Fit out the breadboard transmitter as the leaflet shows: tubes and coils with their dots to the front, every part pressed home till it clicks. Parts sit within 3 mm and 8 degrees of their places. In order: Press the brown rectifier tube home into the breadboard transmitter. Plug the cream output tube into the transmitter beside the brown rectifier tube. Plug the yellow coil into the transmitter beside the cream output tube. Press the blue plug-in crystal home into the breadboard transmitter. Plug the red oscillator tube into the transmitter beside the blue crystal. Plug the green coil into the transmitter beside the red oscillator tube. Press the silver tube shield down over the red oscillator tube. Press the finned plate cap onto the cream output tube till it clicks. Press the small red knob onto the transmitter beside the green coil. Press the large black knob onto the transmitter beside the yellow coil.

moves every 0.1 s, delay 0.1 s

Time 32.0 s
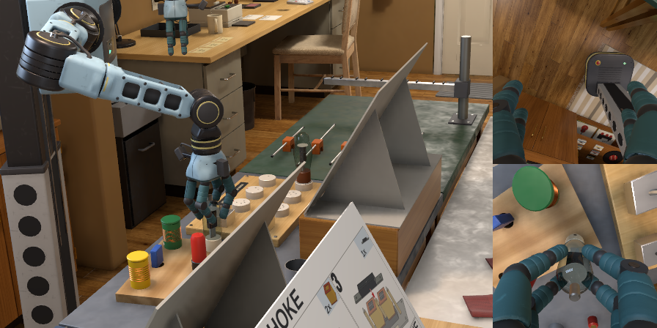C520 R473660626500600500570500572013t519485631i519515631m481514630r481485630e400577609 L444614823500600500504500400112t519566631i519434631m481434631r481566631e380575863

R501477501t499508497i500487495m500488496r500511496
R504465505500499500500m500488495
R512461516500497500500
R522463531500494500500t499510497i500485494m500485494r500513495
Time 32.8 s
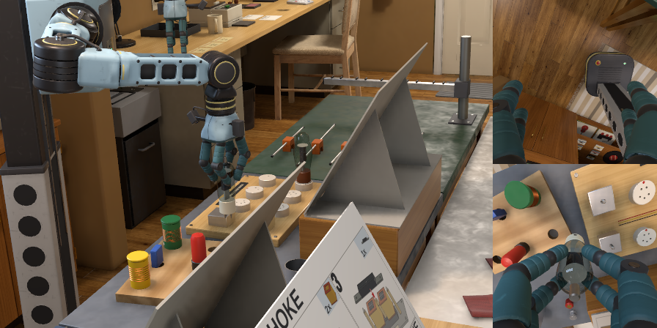C520 R484643642500600500563500578013t519485631i519515631m481514631r481485631e412583611 L444614823500600500503500400112t519566631i519434631m481434631r481566631e380576863

R543500559500489500500t499512495i500481491
R543502560500489499500
R543503560500489499500
R543505560500489499500
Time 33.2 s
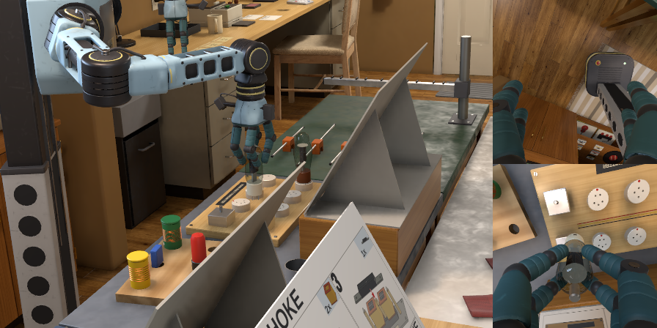C520 R499643661499600500553500585013t519486631i519515631m481514631r481485631e432590620 L444614823500600500504500400112t519566631i519434631m481434631r481566631e380576863

R540508557500490499500
R536512551501491499500
R528515540501493499500
R518517527501495499500
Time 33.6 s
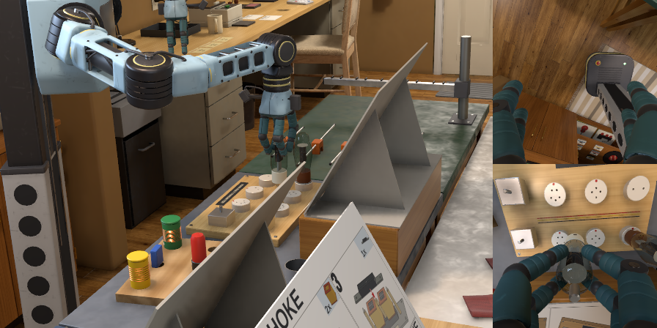C520 R512645679499600500543501590013t519486631i519515631m481514631r481485631e447594634 L445614823500600500504500400112t519566631i519434631m481434631r481566631e380576863

R509516514
hold
hold
hold
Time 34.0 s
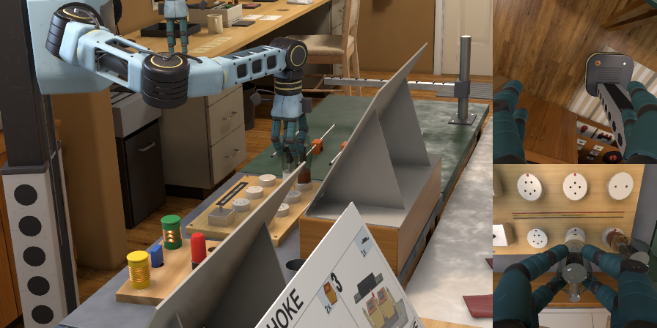C520 R516649685499600500540500592013t519486631i519515631m481514631r481485631e450596638 L444614823500600500504500400112t519566631i519434631m481434631r481566631e380576863

R499502498500500499500
hold
hold
R498503498500496499500
R498505498500494499500
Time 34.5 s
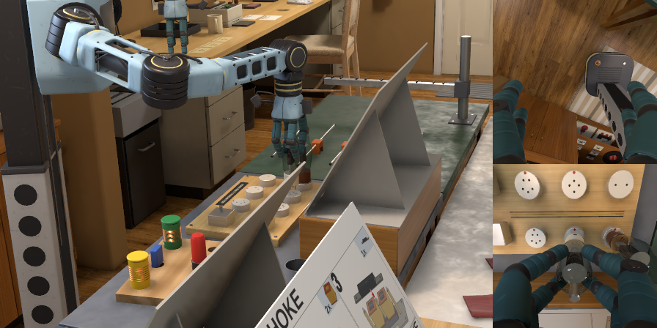C520 R516649685500600500540500592013t519486631i519515631m481514631r481485631e450596637 L444614823500600500504500400112t519566631i519434631m481434631r481566631e380576863

R498507499500494499500
R498509499
R498510499
R498511499
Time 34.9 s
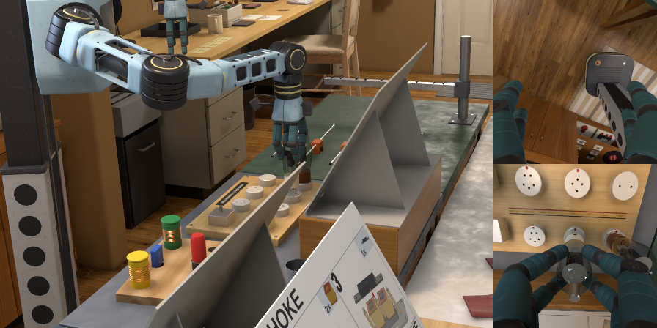C520 R516651685501600500534500594013t519486631i519515631m481514631r481485631e450596637 L444614823500600500504500400112t519566631i519434631m481434631r481566631e380576863

hold
R498505498
hold
Ri501481492m501482492r501517492
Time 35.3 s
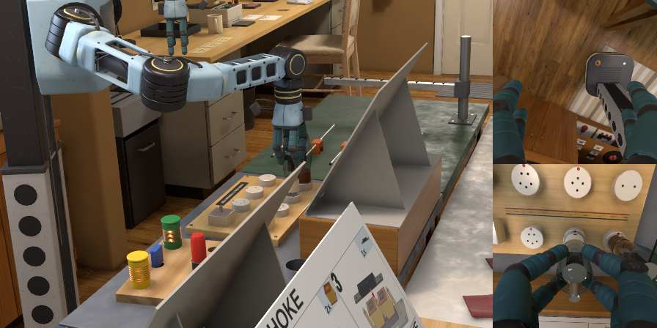C520 R516654685501600500534500594013t519486631i519515631m481514631r481485631e450597638 L444614823500600500504500400112t519566631i519434631m481434631r481566631e380576863

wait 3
Rt499509496i501484493m501485493r501514494
R498500498t499507498i501487495m501488495r501512496
Ri501487495m501488495r501512496
Ri501487495m501488495r501512496
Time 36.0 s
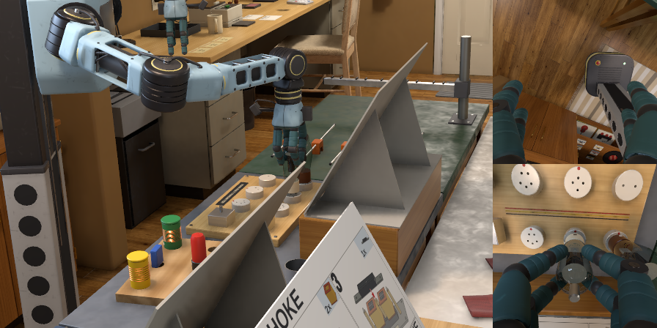C520 R516654685501600500534500594014t519485631i519515631m481514631r481484631e450597638 L444614823500600500504500400112t519566631i519434631m481434631r481566631e380576863

R498500499t499509497i501487495m501488495r501512495
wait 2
R498503499
R498505498
R498507498
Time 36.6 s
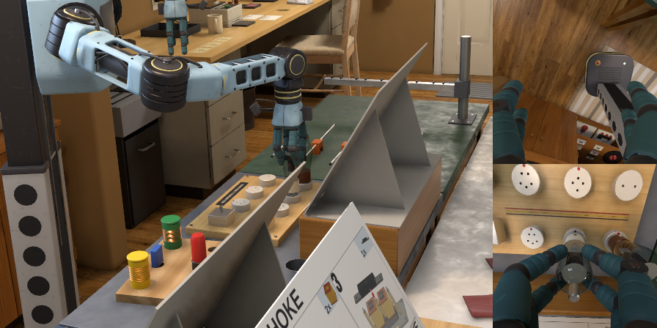C520 R516654685501600500534500594014t519485631i519515631m481514631r481484631e450597638 L444614823500600500504500400112t519566631i519434631m481434631r481566631e380576863

R498508498
R498509499
R498510499
R498512498t499510496i501485494m501486494r501514494
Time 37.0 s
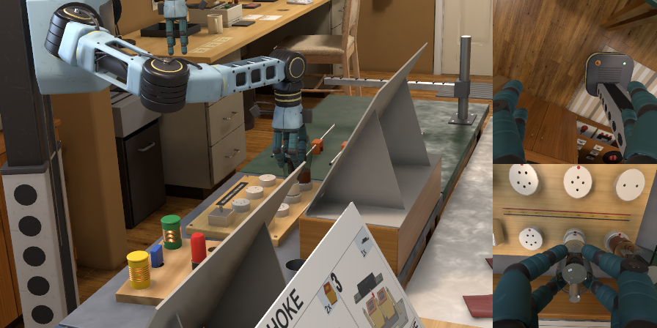C520 R516655685501600500534500594014t519485631i519515631m481514631r481484630e450598638 L444614823500600499504499400112t519566631i519434631m481434631r481566631e380576863

R498514498t499511496i501483493m501484493r501516494
Rt499512496i501481492m501482492r501517493
Rt500512495
Ri500482492
hold
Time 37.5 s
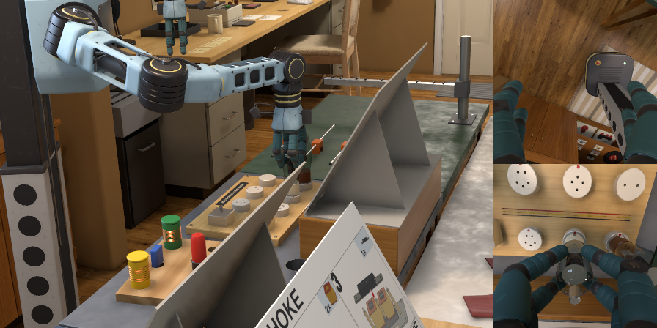C520 R516656685502600500534499594012t519486630i519514630m481514630r481485630e450598638 L444614823500600500503500400112t519566631i519434631m481434631r481566631e381576863

hold
R498507497
R498502497
R498498498
R498496498500500500500
R498496498
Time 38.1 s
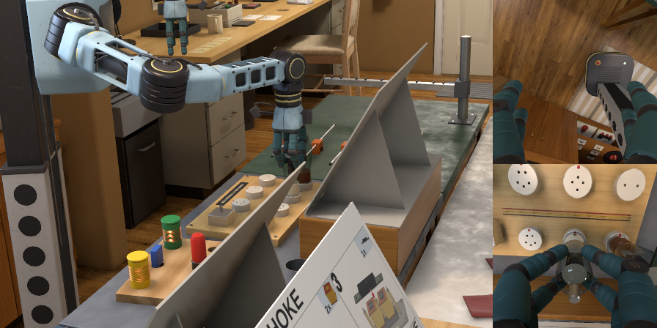C520 R516655685501600500534500594013t519486630i519515630m481514630r481485630e450598638 L445614823500600500504500400112t519566631i519434631m481434631r481566631e380576863

hold
hold
R498499498t499509497i500486494m500486494r500513495
R498500498t500503499i500495498m500495498r500504498
Rt500499500i500501500m500501500r500499500
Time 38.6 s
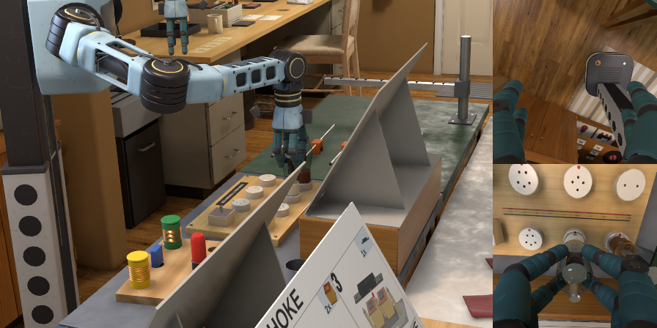C520 R516655685501600500534500594013t519485630i519515631m481514630r481485630e449598638 L445614823500600499504500400112t519566631i519434631m481434631r481566631e380576863

Rt500497500i500503500m500503500r500497500
R498499498t500495500i500505500m500505500r500495500
R498497498t499489500i500511500m500511500r500488500
R498491498t499489501i500512500m500513500r500490501
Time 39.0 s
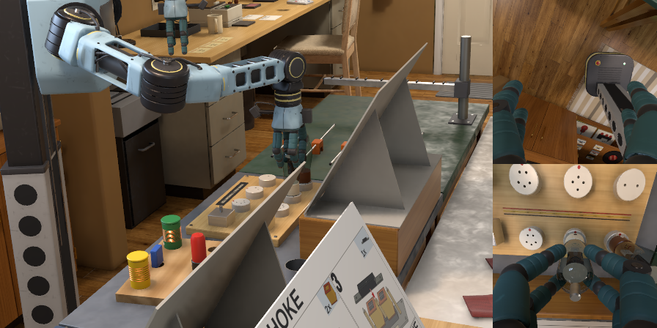C520 R516655685501600500534500594022t520481630i519519631m481518631r481481630e449597637 L444614823500600500504500400112t519566631i519434631m481434631r481566631e380576863

R498483499t499493500i500508500m500508500r500494500
R498470499t500498500i500502500m500503500r500498500
R497460497e513480510
R491456490e508479503
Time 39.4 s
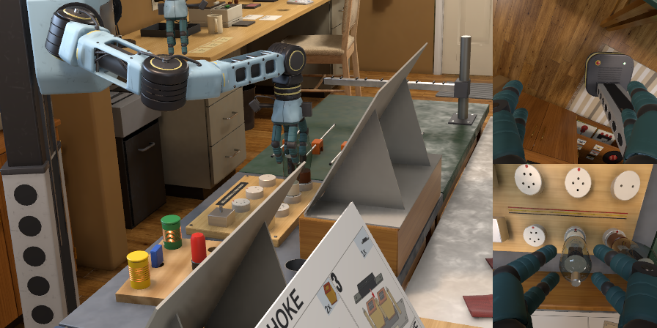C520 R516648685502600500534500594039t519473631i519528631m481528631r481473631e450594637 L444614823500600500504500400112t519566631i519434631m481434631r481566631e380576863

R483459480500501500500e501481495
R471471466500502501500e488488483
R462484454500503501500
R455499446500504501500
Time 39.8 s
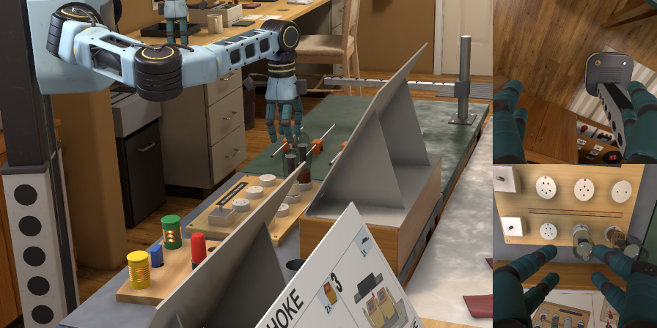C520 R511636678502600500535500594038t519473631i519527631m481527631r481473631e443589628 L444614823500600499504499400112t519566631i519434631m481434631r481566631e380575863

R453508443501504501500
R452514443501505501500
R452516443500505501500
R452517443500504501500
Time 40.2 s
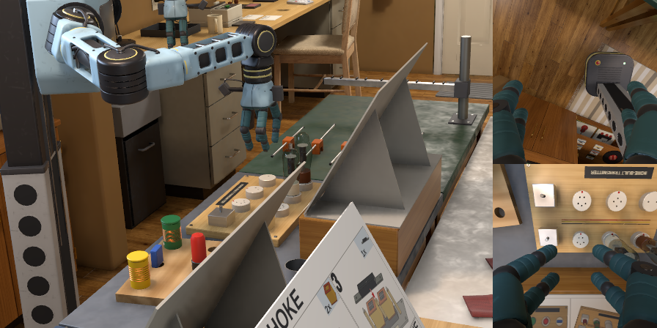C520 R497637661502600500540499592038t519473631i519527631m481527631r481473631e425586615 L444614823500600499504499400112t519566631i519434631m481434631r481566631e380576863

R452517443500504501500
R452517443500504501500
R452517443500504501500
R452517443500504501500
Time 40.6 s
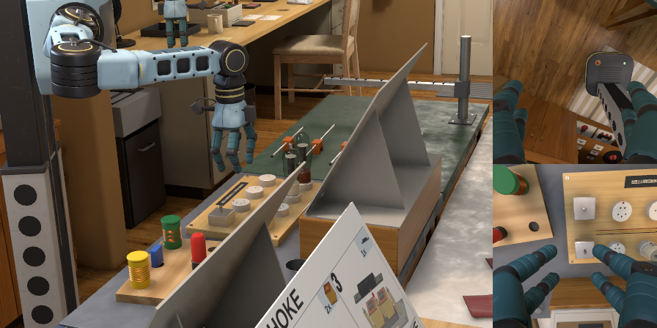C520 R482642643502600500544499590038t519473631i519527631m481527631r481473631e405579609 L444614823500600499504499400112t519566631i519434631m481434631r481566631e380576863

R453517444500504501500
R453517444500504501500
R453517444500504501500
R453517444500504501500e471485505
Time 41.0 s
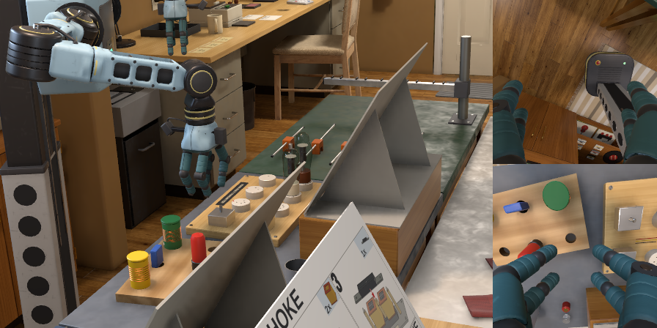C520 R467647625501600500548499588038t519473631i519527631m481527631r481473631e390570610 L444614823500600500503500400112t519566631i519434631m481434631r481566631e380575863

R453517444500504501500e473488506
R453516444500504501500e477491506
R453516445500504501500e481492506
R457515449500504501500e485493505
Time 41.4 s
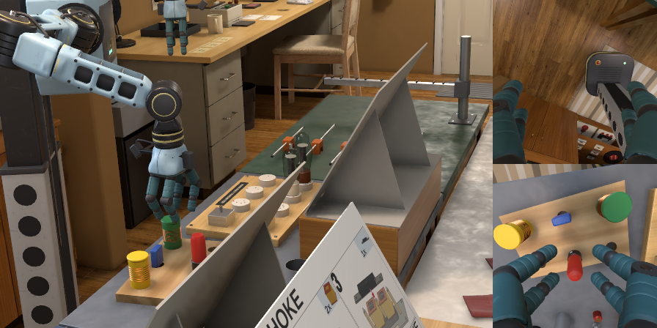C520 R453652608501600500552499585038t519473631i519527631m481527631r481473631e379566612 L444614823500600500503500400112t519566631i519434631m481434631r481566631e380576863

R462514455e489495504
R471511465500503500500
R479508475
R487505485
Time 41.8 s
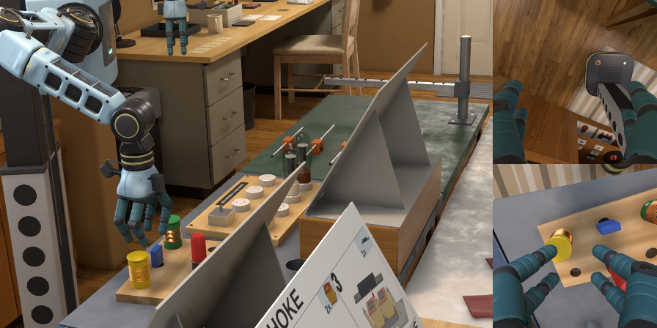C520 R441656594501600500555499584038t519473631i519527631m481527631r481473631e376565614 L444614823500600500503500400112t519566631i519434631m481434631r481566631e380576863

hold
hold
hold
R499502498
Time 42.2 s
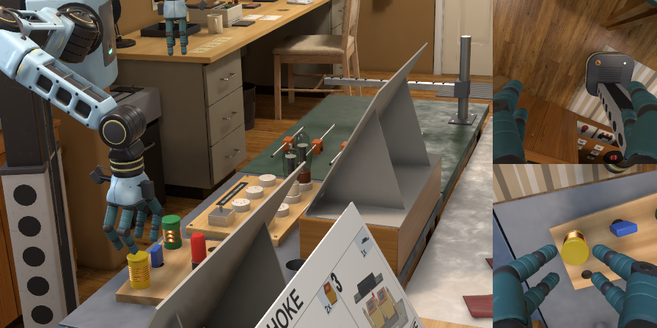C520 R439657592501600500556500583038t519473631i519527631m481527631r481473631e375564614 L444614823500600500503500400112t519566631i519434631m481434631r481566631e380576863

hold
R499506498
R499512499
R498519500500501500500
R498525500
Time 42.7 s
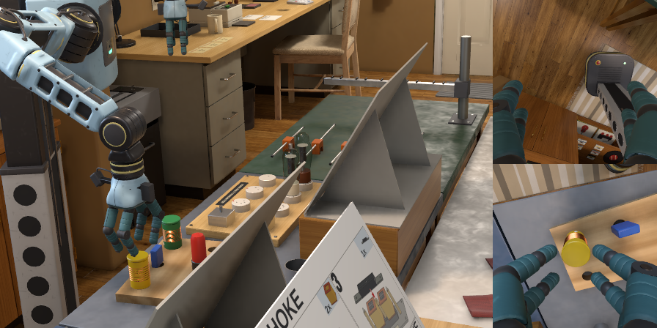C520 R439659592500600500556500583038t519473631i519527631m481527631r481473631e376565613 L444614823500600500503500400112t519566631i519434631m481434631r481566631e380576863

R498526499
R499523499500501500500
R499517499
R499510499
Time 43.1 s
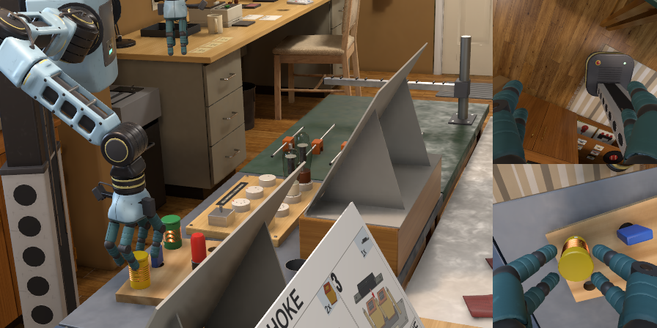C520 R439666592500600500557500582038t519473631i519527631m481527631r481473631e379567612 L444614823500600500503500400112t519566631i519434631m481434631r481566631e380576863

hold
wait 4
R500503498
hold
hold
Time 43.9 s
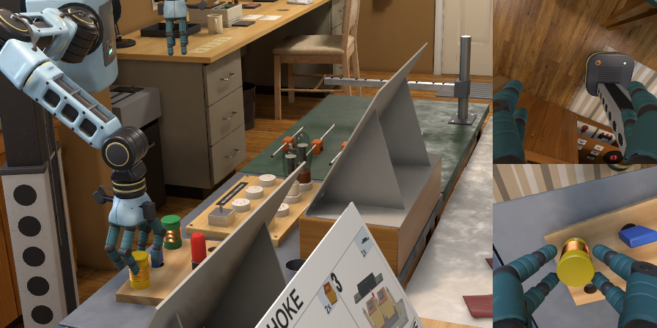C520 R439667592500600500557500582038t519473631i519527631m481527631r481473631e380567612 L444614823500600500503500400112t519566631i519434631m481434631r481566631e380576863

hold
R499502499t500505500i500494500m500495500r500505500
Rt500511500i500488500m500489500r500511500
Rt500511500i500488500m500489500
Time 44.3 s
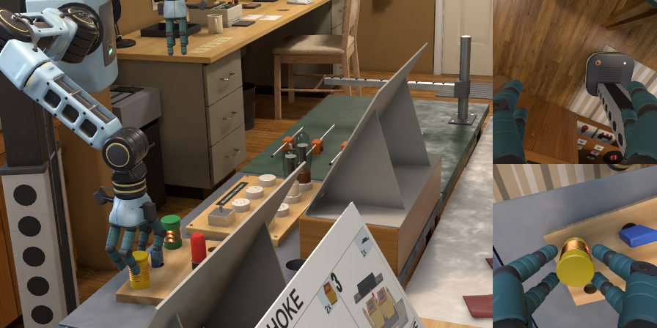C520 R439667592500600500557500582029t519477631i519523631m481524631r481477631e380567612 L444614823500600500503500400112t519566631i519434631m481434631r481566631e380576863

Rt500510500i500490500m500489500r500511500
Rt500503499i500495498m500495499r500504499
Rt500506498i500489496m500491497r500509497
Rt500509495i500483492m500485493r500515493
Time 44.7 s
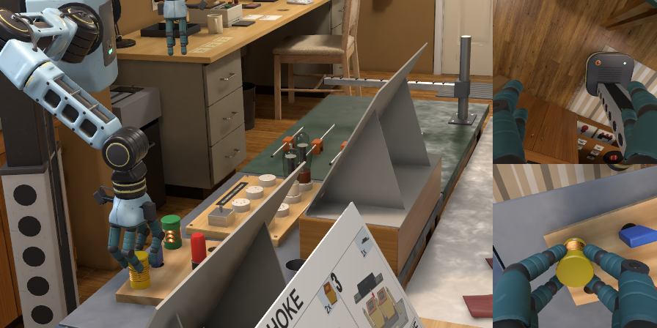C520 R439667592500600500557500582016t519484631i519516631m481517631r481483631e380567612 L444614823500600500503500400112t519566631i519434631m481434631r481566631e380576863

Rt500507497i500487495m500488495r500512495
R499501499m500490496
R499495499i500489496
R499486499
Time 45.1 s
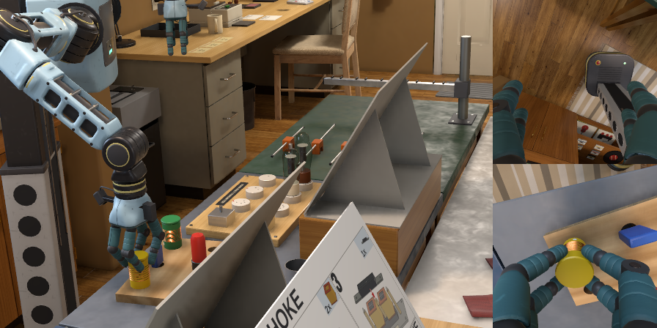C520 R439667592500600500557500582014t519485630i519515630m481515630r481484630e380567612 L444614823500600500503500400112t519566631i519434631m481434631r481566631e380576863

R500473500
R503462502e488493505
R510454510500499500500t499507498i500488495m500489496r500512496
R520452520500498500500t499508497i500486494m500487495r500514495
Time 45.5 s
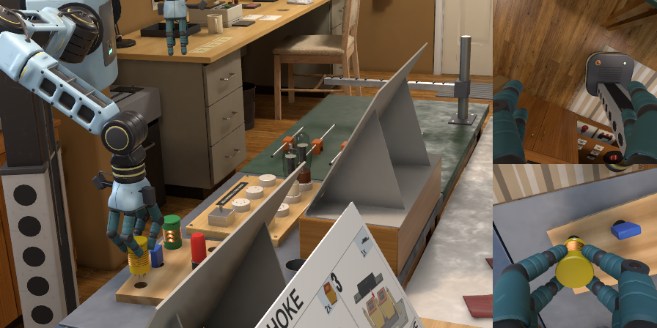C520 R440656593500600499557500582014t519485630i519515630m481515630r481484630e375564614 L444614823500600500503500400112t519566631i519434631m481434631r481566631e380575863

R530460531501497500500t499509497i500484493m500485494r500516494
R538471539501497500500t500510496i500483493m500484493r500517493
R543484545501496500500r500516493
R545492548501496500500
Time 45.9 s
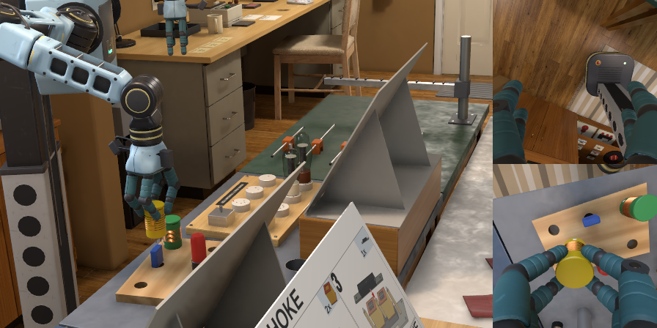C520 R451644605500600499554500584013t519485630i519515630m481515630r481485630e377564613 L444614823500600500503500400112t519566631i519434631m481434631r481566631e380575863

R546498550501496500500t500508498i500487495m500487495r500513495
R546501550501496500500t500506498i500488496m500489496r500511496
R546502550501496499500
R546502550500496499500i500489496m500490496
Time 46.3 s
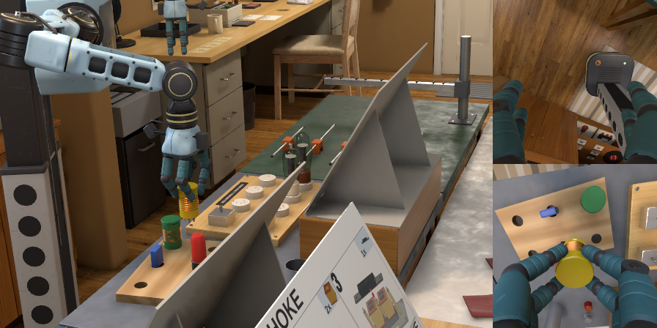C520 R466644621500600500550500586014t519485630i519515631m481515630r481484630e390570610 L444614823500600500503500400112t519566631i519434631m481434631r481566631e380575863

R546502550500496499500t499506498r500511496
R546502550500496499500
R546502550501496499500
R546502550501496499500e573537518
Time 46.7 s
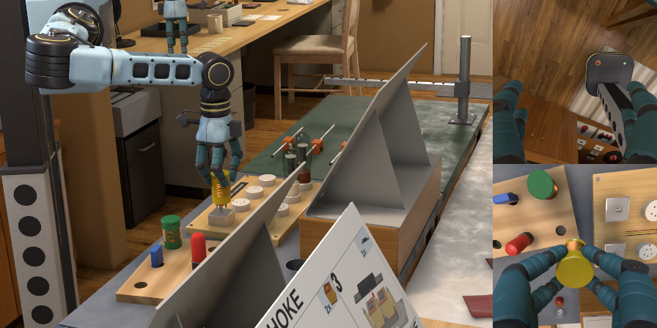C520 R482644638500600499546501589014t519485630i519515631m481516630r481484630e407580609 L444614823500600500504500400112t519566631i519434631m481434631r481566631e380575863

R546503550501496500500
R546504550500496499500t500507497i500487494m500488495r500513495
R544509549500496499500t500508497i500485494m500486495r500515494
R542516547500496499500t500510496i500483492m500484493r500516493
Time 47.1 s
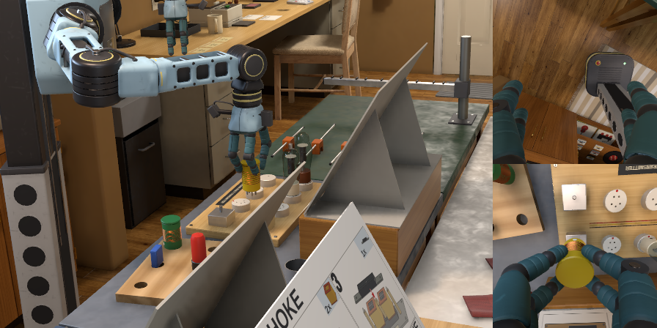C520 R497645654499600500543500590013t519485630i519515630m481515630r481484630e426589616 L444614823500600500504500400112t519566631i519434631m481434631r481566631e380575863

R535524539
R527530530500498499500i500484493
R516530518
R507525509500499499500
